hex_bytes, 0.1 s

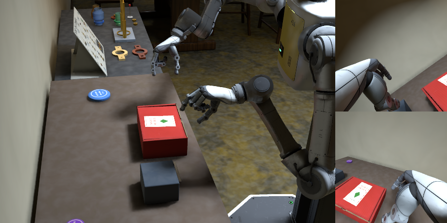R -4 745 1553, 5 90 -42, -99 -2 -16, 50, tips 11 6 134, 16 96 136, 7 47 80, -11 44 71. L 86 725 1202, -64 76 -9, 75 65 11, 38, tips 12 -13 134, 16 -88 135, 7 -47 80, -11 -43 71. Base. Camera 948, 0 51 86, 100 -1 0

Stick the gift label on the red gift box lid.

done
